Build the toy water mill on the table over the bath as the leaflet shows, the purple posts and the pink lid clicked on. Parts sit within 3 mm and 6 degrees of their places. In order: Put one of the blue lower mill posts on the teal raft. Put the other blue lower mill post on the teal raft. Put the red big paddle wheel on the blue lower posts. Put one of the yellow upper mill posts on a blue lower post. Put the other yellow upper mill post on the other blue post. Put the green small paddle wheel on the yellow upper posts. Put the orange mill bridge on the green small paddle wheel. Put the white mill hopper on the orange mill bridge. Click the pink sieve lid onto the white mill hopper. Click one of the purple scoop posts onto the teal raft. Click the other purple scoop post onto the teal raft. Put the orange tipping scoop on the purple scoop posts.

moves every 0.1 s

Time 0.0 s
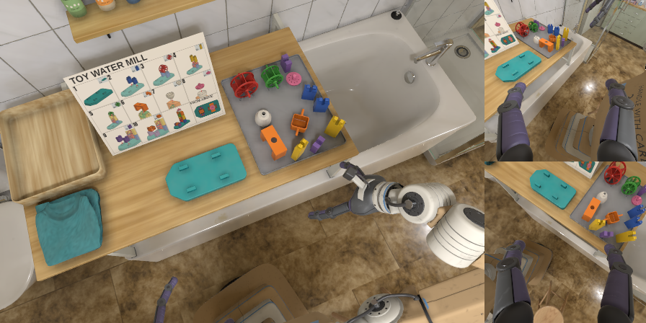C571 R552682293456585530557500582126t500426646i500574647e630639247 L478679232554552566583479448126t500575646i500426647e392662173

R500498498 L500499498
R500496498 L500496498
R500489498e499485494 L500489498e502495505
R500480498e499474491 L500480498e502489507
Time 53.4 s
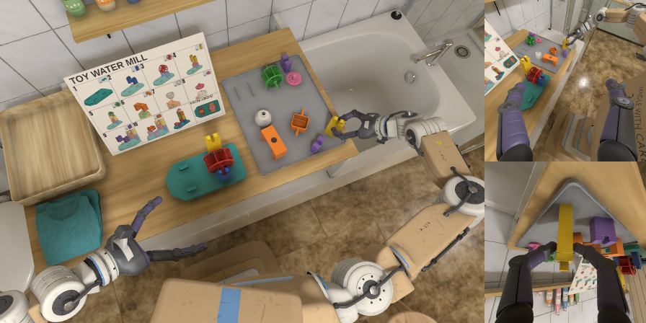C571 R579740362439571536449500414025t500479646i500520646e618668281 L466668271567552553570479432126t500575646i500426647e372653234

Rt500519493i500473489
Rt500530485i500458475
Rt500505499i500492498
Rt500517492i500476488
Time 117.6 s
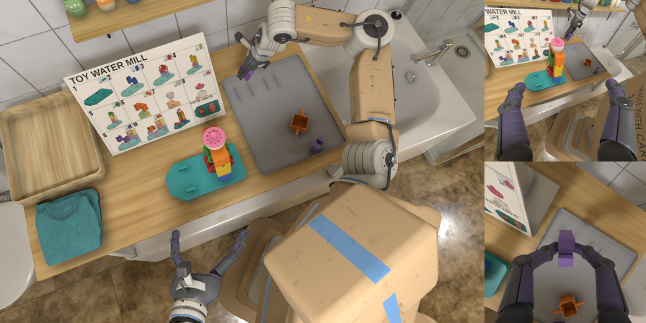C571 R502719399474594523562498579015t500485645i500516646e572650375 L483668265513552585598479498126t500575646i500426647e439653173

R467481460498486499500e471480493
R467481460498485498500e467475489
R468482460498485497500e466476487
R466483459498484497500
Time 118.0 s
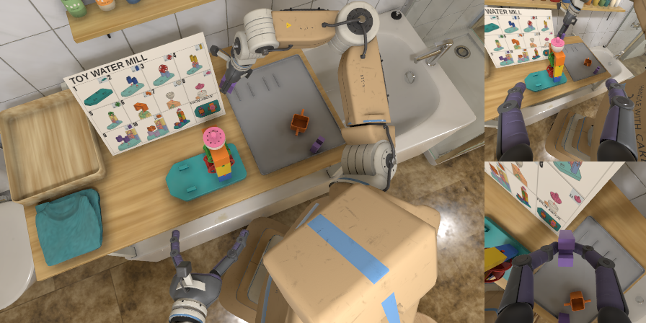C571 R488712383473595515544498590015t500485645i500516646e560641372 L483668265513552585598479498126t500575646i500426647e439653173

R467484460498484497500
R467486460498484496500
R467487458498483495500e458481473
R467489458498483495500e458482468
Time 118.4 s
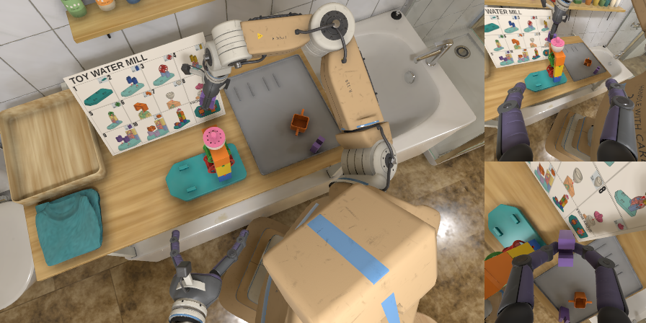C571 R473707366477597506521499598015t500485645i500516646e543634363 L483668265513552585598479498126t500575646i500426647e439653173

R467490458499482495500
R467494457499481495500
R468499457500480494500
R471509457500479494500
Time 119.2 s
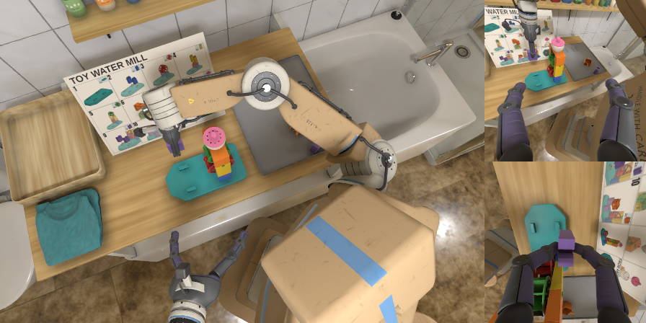C571 R451717333493600498469500595015t500485645i500516646e512637335 L483668264513552585598479498126t500575646i500426647e439653173

R501544486500493500500
R503538491
R503530493i500455469
R504523495500499500500
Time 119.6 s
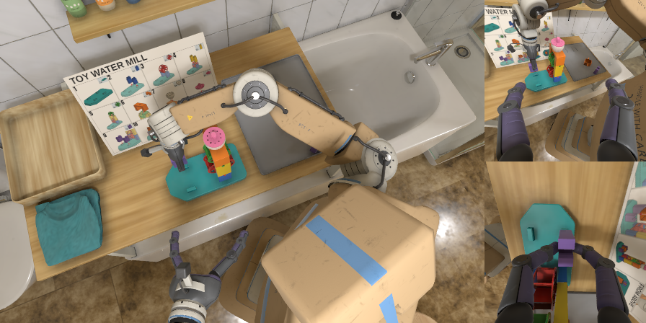C571 R451734329494600497463500593015t500485645i500516646e509646336 L483668264513552585598479498126t500575646i500426647e439653173

R503517497
R502509499
hold
hold
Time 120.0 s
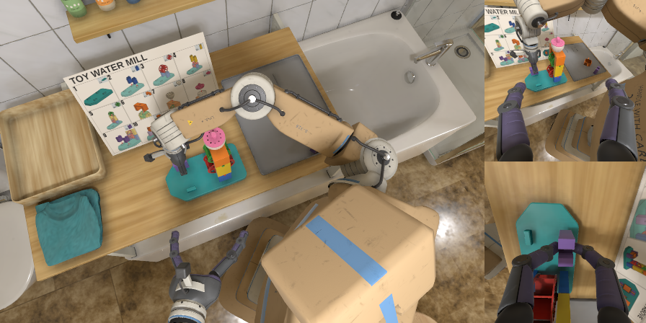C571 R451739328494600497462500593015t500485645i500516646e508649336 L483668264513552585598479498126t500575646i500426647e439653173

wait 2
R502498500
R503499501
R504499501
hold
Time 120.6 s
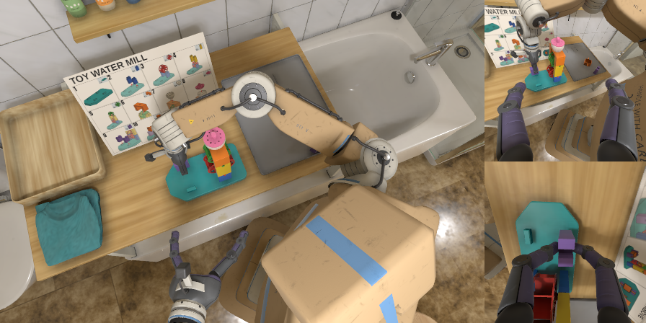C571 R452739328494600497462500593015t500485645i500516646e508649336 L483668264513552585598479498126t500575646i500426647e439653173

hold
hold
R501499500501501501500
R502500500501501502500
R502502500501500503500
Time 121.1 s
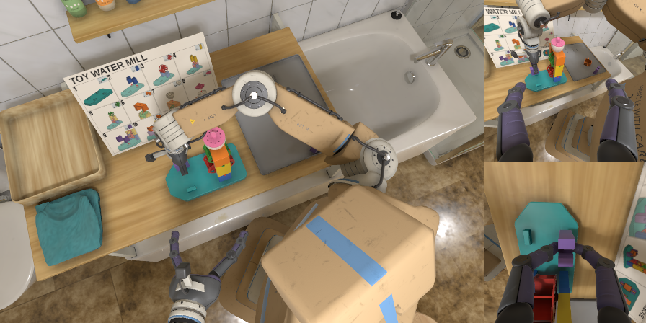C571 R452740328492600498463499593015t500485645i500516646e509649337 L483668264513552585598479498126t500575646i500426647e439653173

R502504500
R502505500
R502504500
R502504500
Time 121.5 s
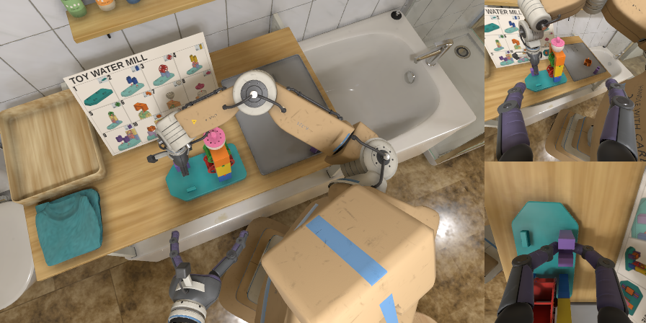C571 R452742328491600499463498593015t500485645i500516646e509650338 L483668264513552585598479498126t500575646i500426647e439653173

R502505500
R502505500
R501503500
R501503500
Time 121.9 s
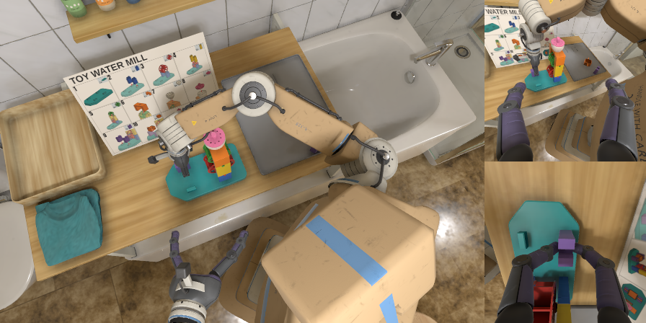C571 R451744328491600499463498593015t500485645i500516646e508651338 L483668264513552585598479498126t500575646i500426647e439653173

R502504500
R502505500
R502508500t500530483i500455468
R502510500
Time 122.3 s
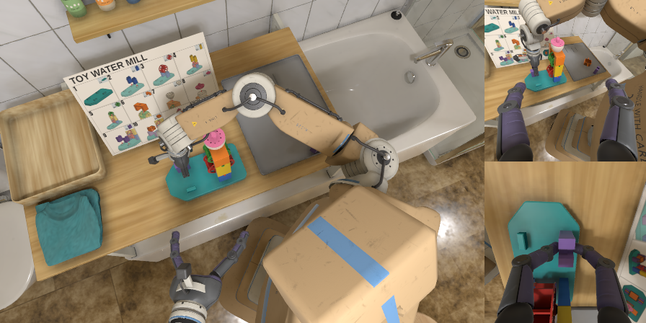C571 R451745328490600499463498593015t500485644i500516645e508652338 L483668264513552585598479498126t500575646i500426647e439653173

R502509500t500531482i500456470
R502505500
R502503501
R502501501
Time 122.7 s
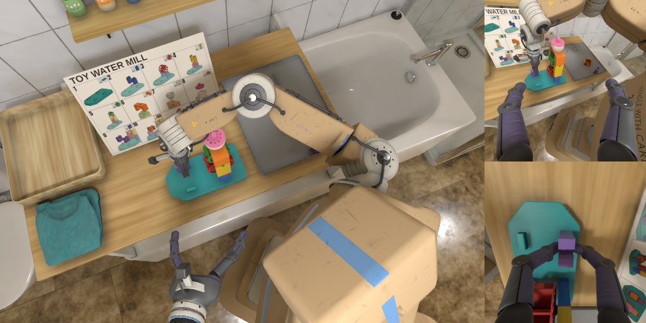C571 R451745328491600498463498593015t500485644i500516645e508652338 L483668264513552585598479498126t500575646i500426647e439654173

R502498500
R502497500
hold
hold
Rt500518492i500473487
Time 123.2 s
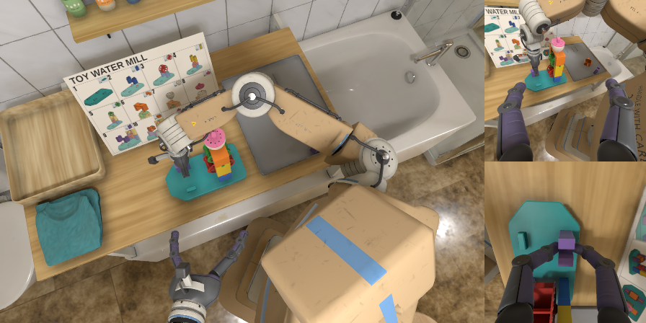C571 R451745328491600499463498593015t500485645i500516646e508651338 L483668264513552585598479498126t500575646i500426647e439653173

Rt500502499i500497499
Rt500498500i500501500
R502498500t500497500i500503500
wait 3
Rt500498500i500501500
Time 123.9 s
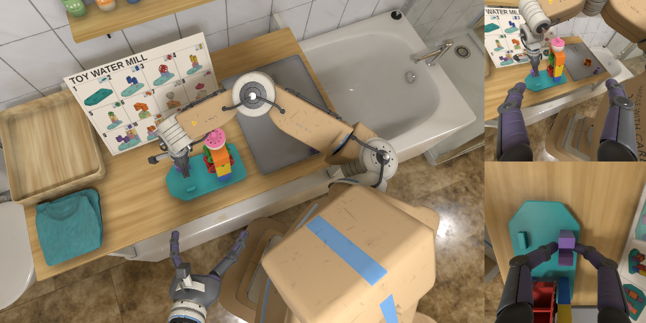C571 R452744328491600499463498593022t500481645i500520646e508651338 L483668264513552585598479498126t500575646i500426647e439653173

R502496500t500497501i500502501
R502489500t500497501
R503479500
R504469500i500501500
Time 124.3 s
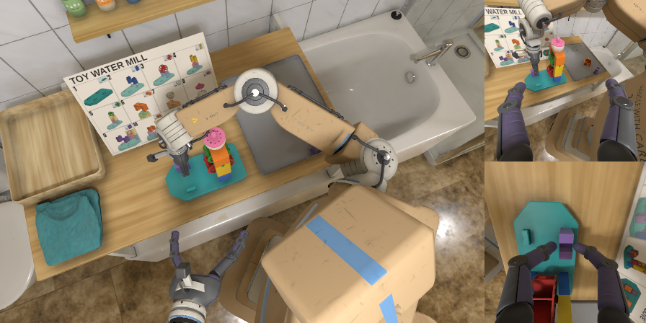C571 R452739328491600499463498593027t500478646i500522647e509648339 L483668264513552585598479498126t500575646i500426647e439653173

R504463500t500499500
R503461500
R502463500
R502468500
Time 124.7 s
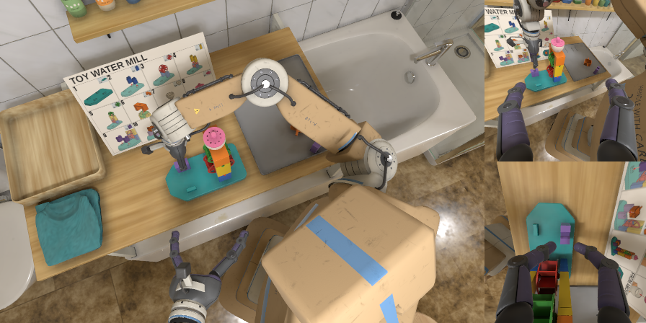C571 R453723328491600499463498593028t500477646i500522647e512639338 L483668264513552585598479498126t500575646i500426647e439653173

R502475499
R502482500
R502488500
R502494500
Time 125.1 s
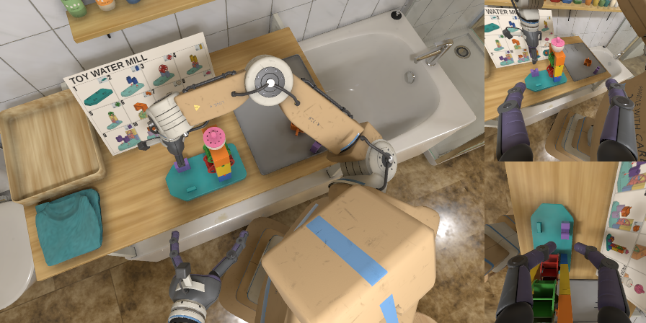C571 R453717328491600499463498593028t500477646i500522647e514635336 L483668264513552585598479498126t500575646i500426647e439653173

hold
hold
hold
B501504496
B502512487
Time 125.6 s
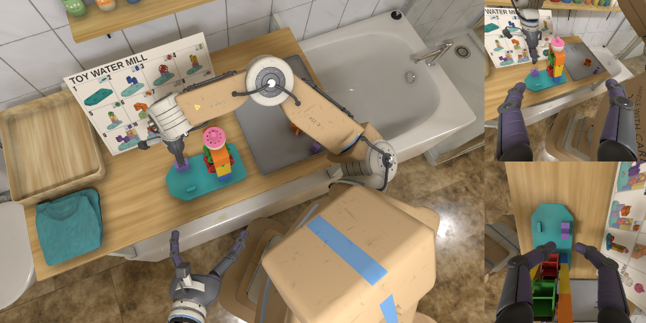C571 R453717329491600499463498593028t500477646i500522647e514635336 L483668264513552584598479497126t500575646i500426647e439653173

B503523475
B505532465
B508541456
B510550447
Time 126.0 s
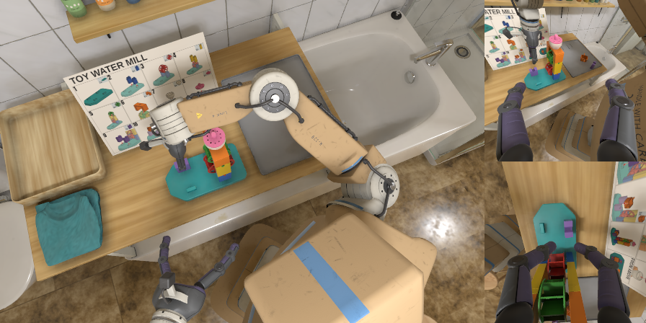C571 R455717326491600500474498596028t500477646i500522647e515635328 L477668259523552583597479486126t500575646i500426647e425653173

B511556440
B512562433
B513565429
B514568426
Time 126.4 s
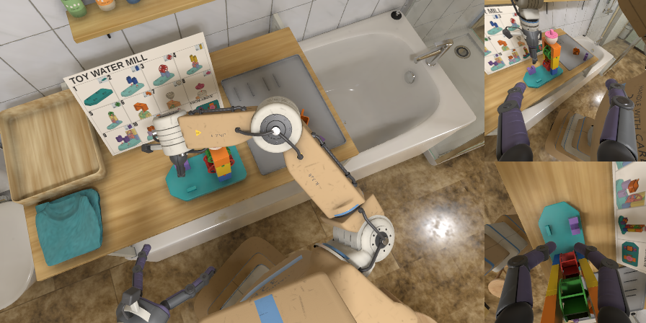C571 R457717322491600501493498600028t500477646i500522647e517635312 L465668251539552576592479468126t500575646i500426647e399653177

B514569425
B514570424
B514568427
B513565431
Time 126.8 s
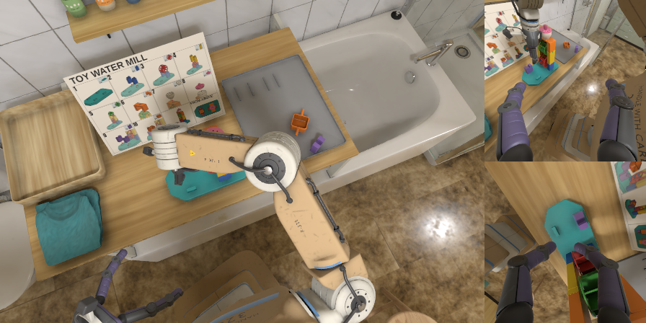C571 R458717316492600503515498599028t500477646i500522647e515635294 L451668246554552566583479449126t500575646i500426647e371653188

B512559437
B511553442
B509545451
B506537460
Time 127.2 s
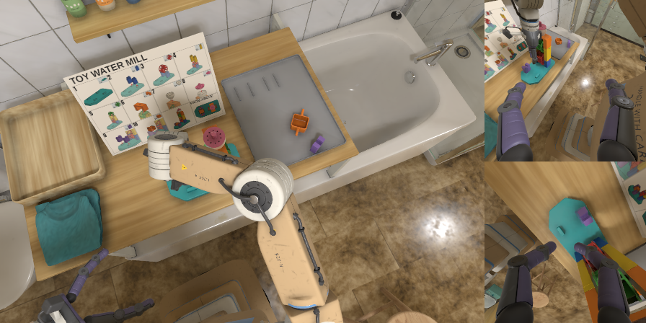C571 R458717313492600505530498595028t500477646i500522647e511635281 L440668244564552557574479436126t500575646i500426647e351653201

B504528470
B503518481
hold
hold
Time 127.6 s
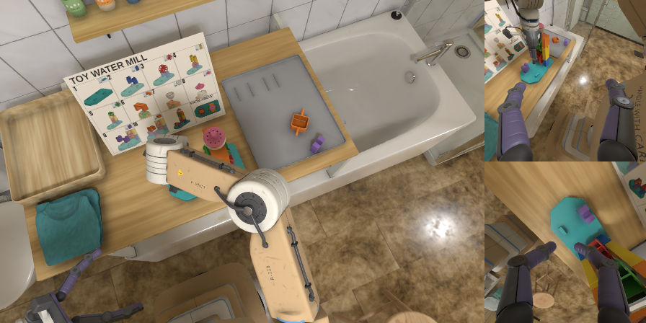C571 R458717311492600505535498594028t500477646i500522647e509635276 L437668244567552554571479433126t500575646i500426647e344653206

hold
hold
hold
hold
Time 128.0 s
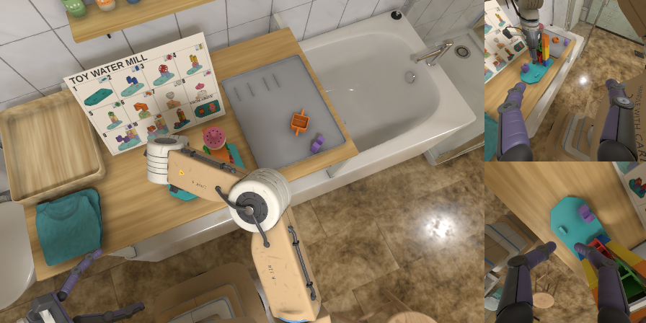C571 R458717311492600505535498594028t500477646i500522647e509635276 L437668244566552554571479433126t500575646i500426647e344653206

hold
hold
R505499490t500494500i500506500
R509499480t500486500i500514500
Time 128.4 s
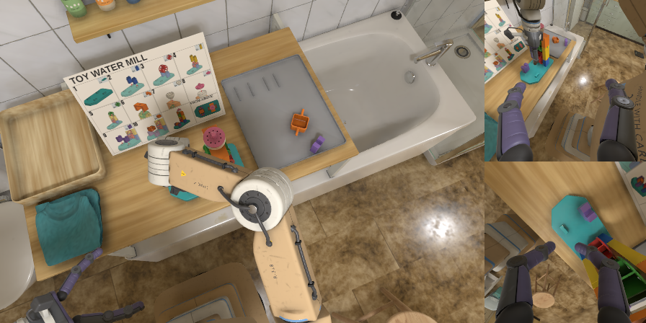C571 R459717309492600505535498594035t500474646i500525647e510634276 L437668244566552554571479433126t500575646i500426647e344653206

R515498470500501500500
R521499463500504501500
R530500460500510502500
R537501463499516503500
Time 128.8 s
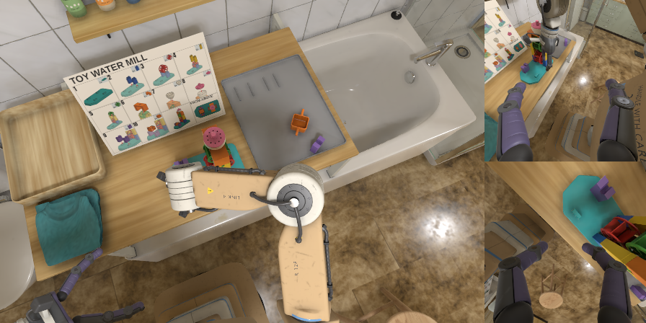C571 R469717294491599507544498590056t500464646i500536647e524632278 L437668244567552554571479433126t500575646i500426647e344653206

R543502472499522505500
R544503482499527506500
R543504489498530507500
R541504494497530507500
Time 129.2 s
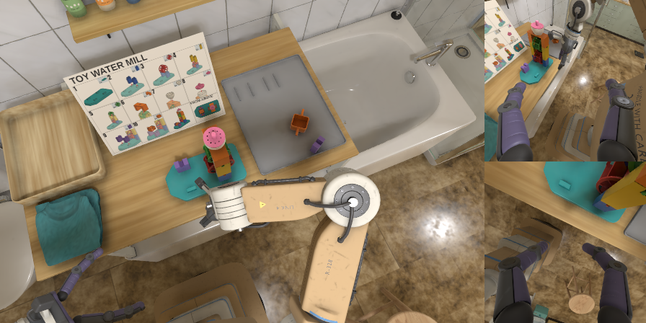C571 R486719288484598511574505567056t500463646i500536647e546635278 L438668244566552554571479433126t500575646i500426647e344653206

R540503498497530507500e547511489
R539503500497529507500
R537503502497529507500
R537503503497529507500
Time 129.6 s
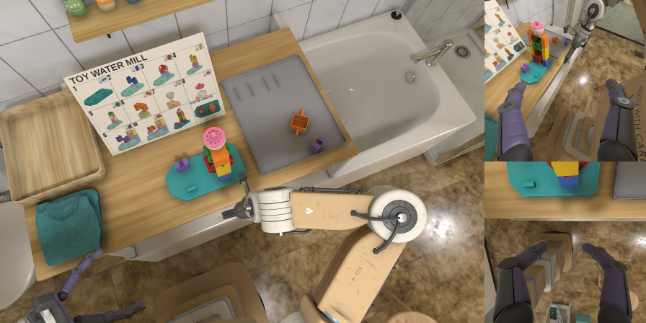C571 R502721288479597514594516529056t500463646i500536647e567641271 L438668244566552554571479433126t500575646i500426647e344653206

R535503504497528508500
R535503505496528508500
R535503505496528508500
R535503506495528509500
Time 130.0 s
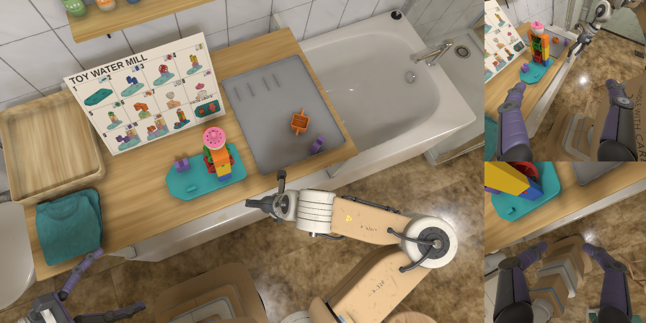C571 R517722291473594519595529488056t500463646i500536647e583652261 L438668244566552554571479433126t500575646i500426647e344653206

R535503507495529510500
R534503507495528509500
R534503507495527509500
R533503508494527510500
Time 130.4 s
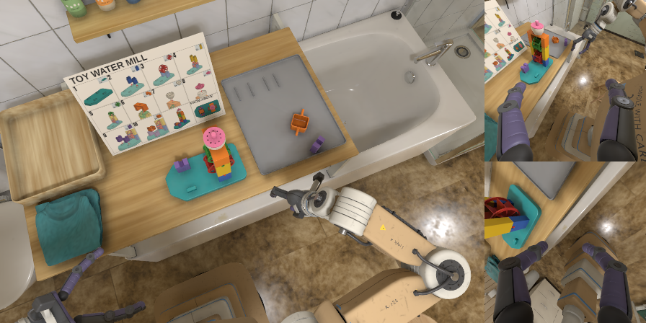C571 R532724295467592523577540450056t500463646i500536647e594665248 L438668244566552554571479433126t500575646i500426647e344654206

R533503508493527511500
R533503509493527511500
R532504509493527510500e508509478
R532503510493527511500e507502480
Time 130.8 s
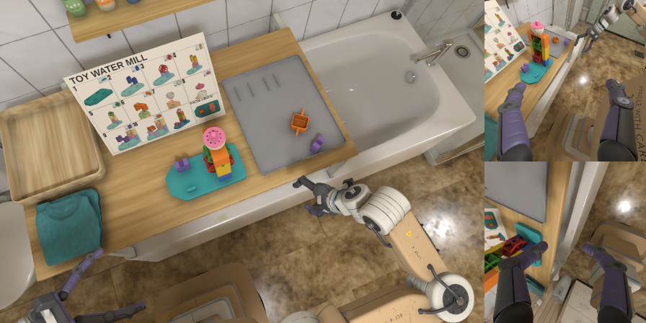C571 R546726299462589527544543421056t500463646i500536647e599673237 L438668244566552554571479433126t500575646i500426647e344654205

R533503511492527511500e506496482
R532503512492526512500e504495485
R532504512492525512500e503496490
R532503514492526513500
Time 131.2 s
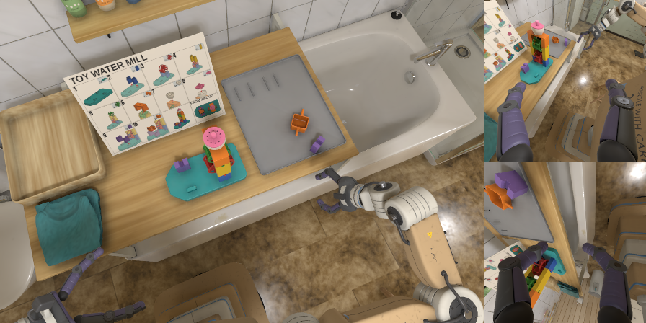C571 R560728305457585532503536407056t500463646i500536647e601671230 L438668244566552554571479433126t500575646i500426647e344654205

R531503516491526513500
R529504517491525513500
R528505520490525513500
R526505524490524513500
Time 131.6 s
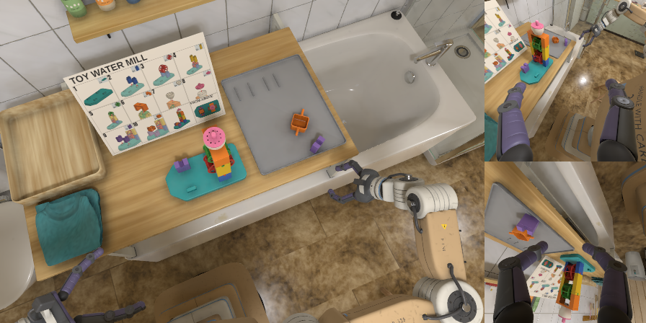C571 R572731313453580536463519409056t500463646i500536647e600670232 L438668244566552554571479433126t500575646i500426647e344654205

R520506532491523513500
R513506539492521512500
R502506543494515509500
R492506543496509505500
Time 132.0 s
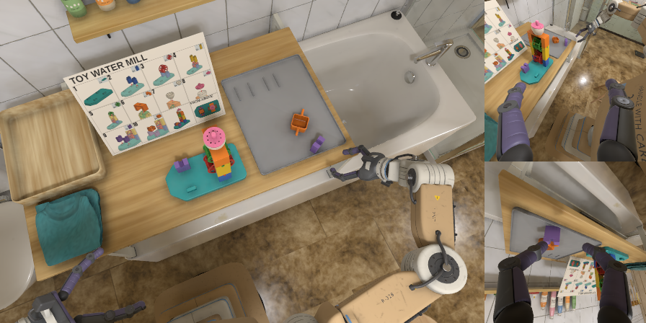C571 R576734330449577539440501420056t500463646i500536647e595667247 L438668244566552554571479433126t500575646i500426647e344654205

R488505537
R487503530500502500500
R489501521
R491500515
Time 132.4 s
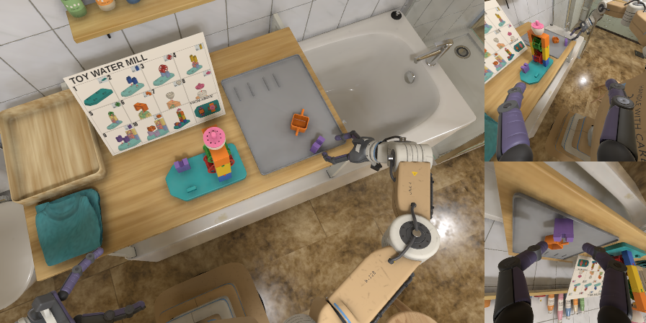C571 R572736342449577540437499422056t500463646i500536647e586667261 L438668244566552554571479433126t500575646i500426647e344653205

R495499508
hold
R499498499
hold
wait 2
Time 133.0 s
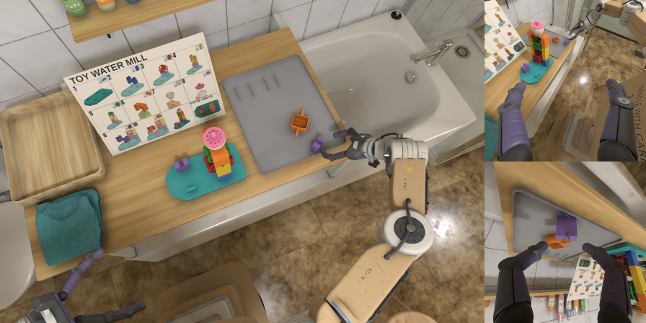C571 R571736344450577540437500422056t500463646i500536647e583667263 L438668244566552554571479433126t500575646i500426647e344653205

R498498498
R497497497
hold
hold
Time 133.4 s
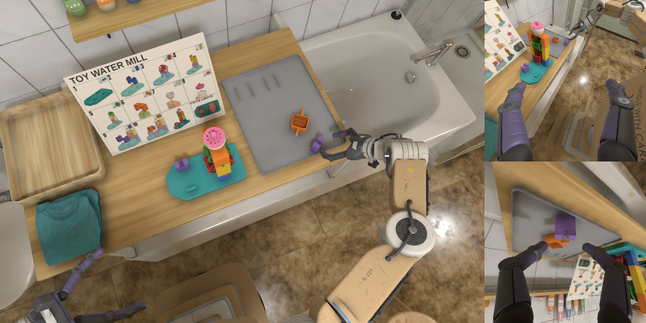C571 R571736343450577540437500422056t500463646i500536647e584667263 L438668244566552554571479433126t500575646i500426647e344653205

hold
R494507502
R489516505
R487522507
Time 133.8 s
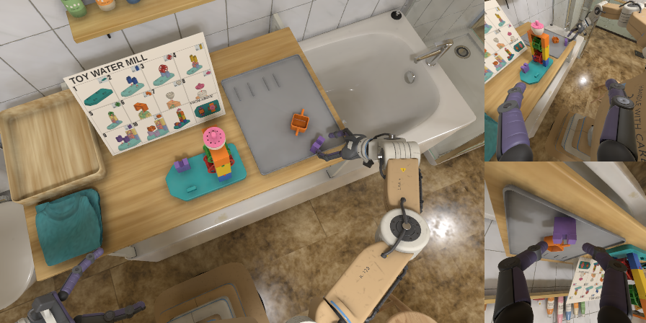C571 R568741345450577540437500422056t500463646i500536647e583669264 L438668244566552554571479433126t500575646i500426647e344654205

R489521507i500499500
R491516505t500507499i500489498
R493510503t500502500i500498500
Rt500511498i500485497
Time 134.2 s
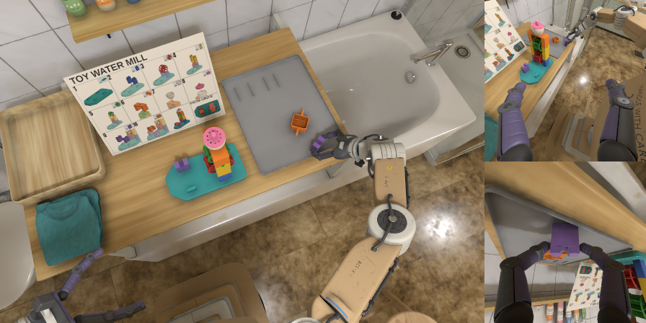C571 R565748348450577540438500422047t500467645i500531646e579673267 L438668244566552554571479433126t500575646i500426647e344653205

Rt500499501i500503501
Rt500497501
R499498498t500504500i500494499
Rt500520495i500471491
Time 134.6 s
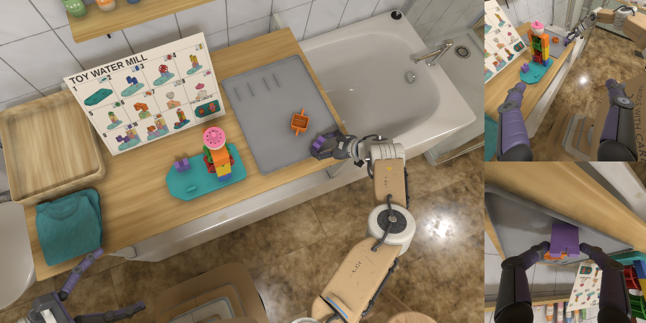C571 R565748348450577540437500422041t500470646i500528646e579673267 L438668244566552554571479433126t500575646i500426647e344653205

Rt500532488i500455479
Rt500509498i500489497
Rt500522493i500472489
Rt500533485i500456476
R500497498t500534484i500454474
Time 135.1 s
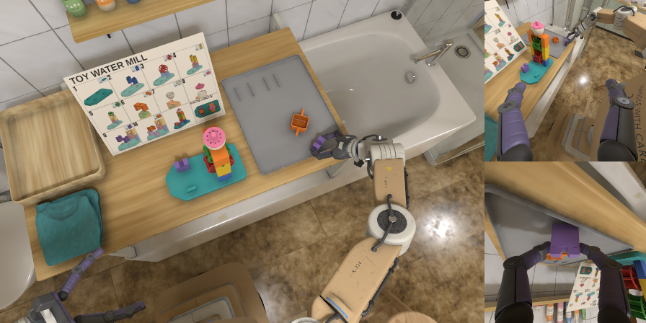C571 R565748348450577540437500422037t500472645i500526645e579673267 L438668244566552554571479433126t500575646i500426647e344653205

R501491495t500535484i500453474
R502485490t500534485
R504482478
R503482467500501500500
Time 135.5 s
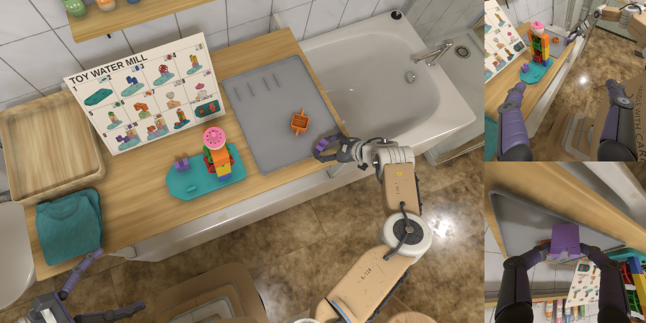C571 R566743342450577541437500422037t500473645i500526645e585671262 L438668244566552554571479433126t500575646i500426647e344653205

R491483461500502500500
R477485461500504500500
R463487464500505500500
R455489467500506501500
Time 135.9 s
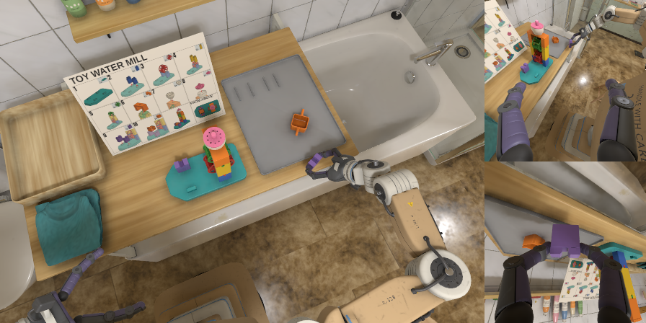C571 R555737327454577544432501427037t500473645i500526645e596668244 L438668244566552554571479433126t500575646i500426647e344654205

R451492471499506501500e506502486
R449493474500507501500e501503495
R448493475500507501500e497502504
R448493476500506501500
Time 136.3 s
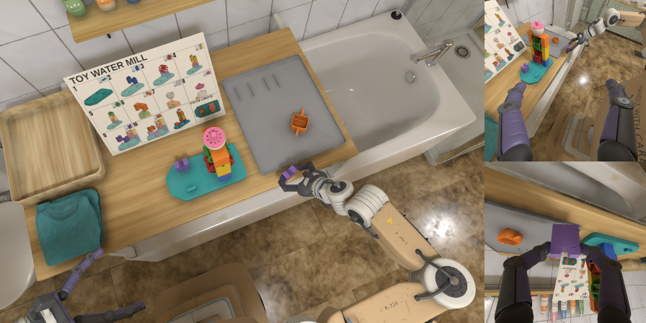C571 R534735317458577549424500435037t500473645i500526645e598668240 L438668244566552554571479433126t500575646i500426647e344654205

R448495477500506500500
R447495478500507500500
R447495479500507501500e475497542
R447496479499507501500e464492552
